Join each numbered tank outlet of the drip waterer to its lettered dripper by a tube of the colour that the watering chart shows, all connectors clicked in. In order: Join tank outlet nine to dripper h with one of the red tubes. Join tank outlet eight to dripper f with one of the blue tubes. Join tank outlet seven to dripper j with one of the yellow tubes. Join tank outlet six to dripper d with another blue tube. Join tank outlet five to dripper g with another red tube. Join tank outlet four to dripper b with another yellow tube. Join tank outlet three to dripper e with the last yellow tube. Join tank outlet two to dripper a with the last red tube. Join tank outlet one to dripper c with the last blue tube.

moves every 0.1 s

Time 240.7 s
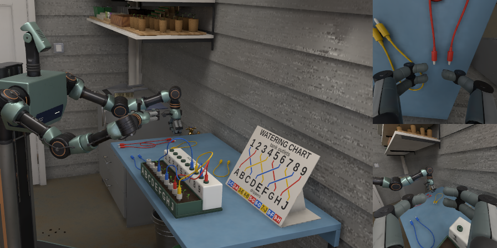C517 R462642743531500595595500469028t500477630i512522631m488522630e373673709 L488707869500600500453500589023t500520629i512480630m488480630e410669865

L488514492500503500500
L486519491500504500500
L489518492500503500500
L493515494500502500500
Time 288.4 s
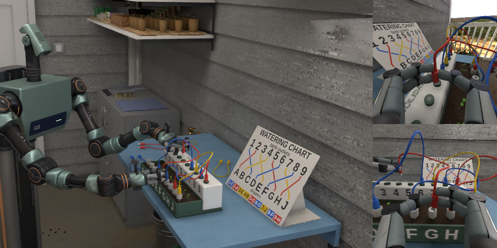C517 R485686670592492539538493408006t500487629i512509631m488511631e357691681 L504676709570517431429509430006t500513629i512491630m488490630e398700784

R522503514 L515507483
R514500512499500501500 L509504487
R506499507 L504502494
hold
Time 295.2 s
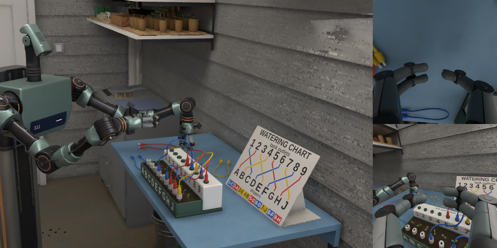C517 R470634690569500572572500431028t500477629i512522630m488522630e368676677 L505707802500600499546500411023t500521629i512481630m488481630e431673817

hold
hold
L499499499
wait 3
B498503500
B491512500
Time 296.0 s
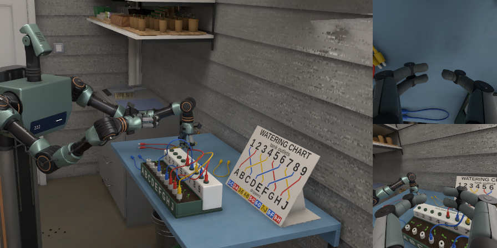C517 R470634690569500573573500431028t500477629i512522630m488522630e368676677 L505707802500600500546500411023t500521629i512481630m488481630e431673817

B481524500
B471536500
B465544501
B463547501
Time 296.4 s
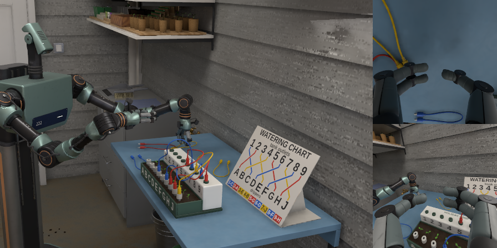C517 R465633710569500573573499431028t500477629i512522630m488522630e365677693 L501707822500600499546499411023t500521629i512481630m488481630e427673834

B465545501
B469538500
B477529500
B488516500
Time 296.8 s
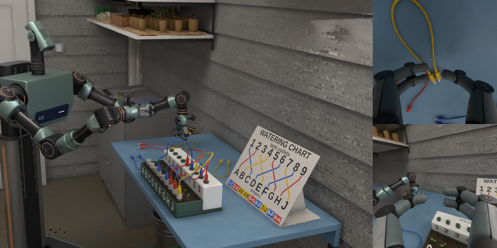C517 R462633729569500573573499431028t500477629i512522630m488522630e361676714 L498707841500600499546499411023t500521629i512481630m488481630e423673853

hold
hold
hold
hold
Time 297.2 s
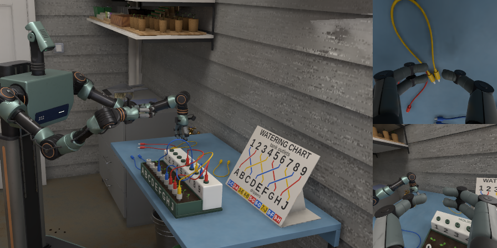C517 R463634727569500573573500431028t500477629i512522630m488522630e361676715 L498707839500600500546500411023t500521629i512481630m488481630e423673855

hold
hold
hold
hold
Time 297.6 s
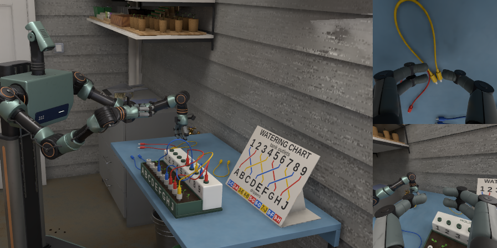C517 R463634729569500573573500431028t500477629i512522630m488522630e361676715 L498707841500600499546499411023t500521629i512481630m488481630e423673855

hold
hold
hold
hold
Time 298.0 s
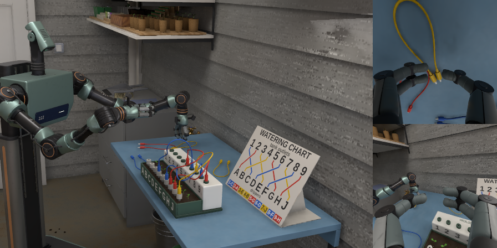C517 R463634729569500573573500431028t500477629i512522630m488522630e361676715 L498707841500600499546499411023t500521629i512481630m488481630e423673855

hold
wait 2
L503506503
L507513505
L508518506
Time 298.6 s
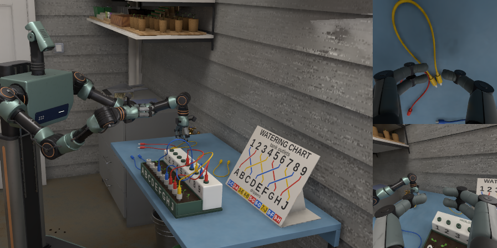C517 R462634728569500573573500431028t500477629i512522630m488522630e361676715 L500710842500600499546500411023t500521629i512481630m488481630e424672855

L507518505
L504517503
L501515501501499499500
L499511500
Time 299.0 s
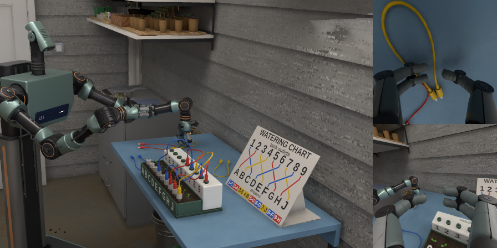C517 R463634729569500573573500431028t500477629i512522630m488522630e361676715 L502718843500600500546500411023t500521629i512481630m488481630e424672854

L498508500
L498505500
L498503500
hold
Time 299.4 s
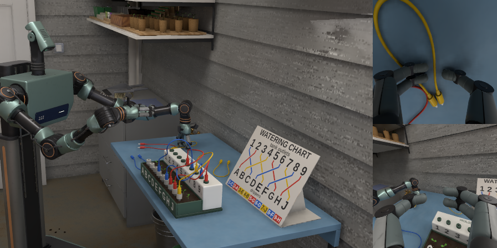C517 R463634729569500573573500431028t500477629i512522630m488522630e361676715 L502720843500600500547500412023t500521629i512481630m488481630e424673854

hold
Lt500495500i500505500m500505500
hold
Lt500495500
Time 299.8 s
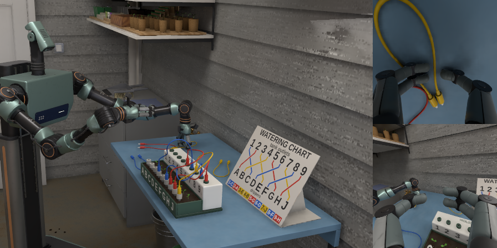C517 R462634728569500573573500431028t500477629i512522630m488522630e361676715 L502720843500600500547500412016t500517629i512484630m488484630e424673854

Li500505500m500505500
Lt500498500
Lt500497500i500504500m500504500
Lt500497500i500504500m500504500
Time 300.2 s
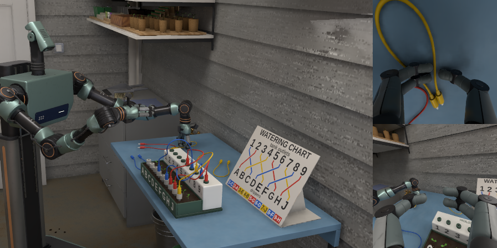C517 R463634728569500573573500431028t500477629i512522630m488522630e361676715 L502720843500600500547500412009t500514629i512489630m488488630e424673854

L499500500t500496500i500504500m500504500
Lt500496500i500504500m500504500
Li500504501m500504501
Lt500496500i500504500m500504500
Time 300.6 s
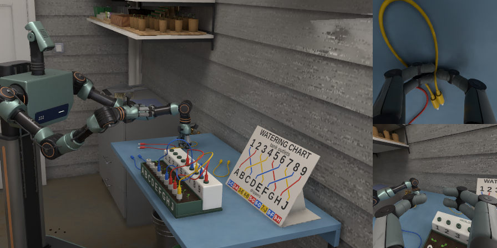C517 R462634728569500573573500431028t500477629i512522630m488522630e361676715 L502720843500600500547500412001t500510629i512493630m488492630e424672854

L498499499t500496500i500505500m500505500
L499494499t500495500i500505500m500505500
L499487499t500500499i500506499m500506499
L500476498500501500500t500499499i500503499m500504499
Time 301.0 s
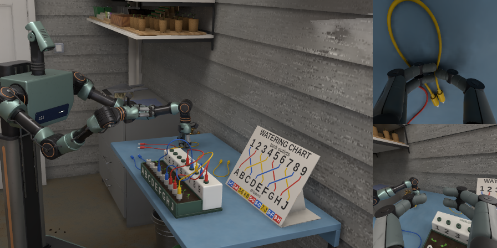C517 R463634728569500573573500431028t500477629i512522630m488522630e361676715 L503719843500600500547500412000t500510631i512495632m488494632e424672854

L500468496499502499500t500496497i500503497m500503497
L503462491498504498500t500493496i500504497m500504497
L506459485496506497500t500492495i500505496m500505496
L508457480495507496500
